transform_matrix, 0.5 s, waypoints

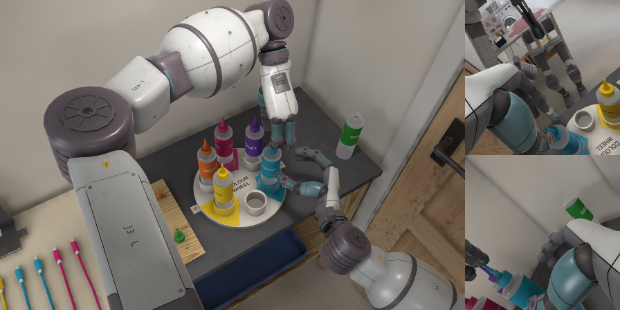R 658 -24 932, 77 60 -20, 62 -79 -1, 63, tips 21 16 153, 34 99 155, 9 99 155. L 686 26 1041, 0 1 -100, 99 17 0, 35, tips 22 -30 153, 33 -85 154, 9 -86 155. Base. Camera 129 215 1757, 58 -10 -81, -18 -98 -1
right matrix: 0.164 0.616 0.771 0.658 0.121 -0.788 0.604 -0.024 0.979 -0.006 -0.204 0.932; gripper: 0.063; thumb: 0.021 0.016 0.153; index: 0.034 0.099 0.155; middle: 0.009 0.099 0.155
left matrix: -0.169 0.986 -0.002 0.686 0.986 0.169 0.008 0.026 0.008 0.000 -1.000 1.041; gripper: 0.035; thumb: 0.022 -0.030 0.153; index: 0.033 -0.085 0.154; middle: 0.009 -0.086 0.155
base: 0.000 0.000 0.000

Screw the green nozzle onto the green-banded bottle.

right matrix: 0.186 0.402 0.897 0.648 0.076 -0.916 0.394 -0.141 0.980 -0.005 -0.201 0.927; gripper: 0.062
left matrix: -0.723 0.691 -0.014 0.646 0.691 0.723 0.000 0.064 0.010 -0.010 -1.000 1.049; index: 0.033 -0.084 0.154
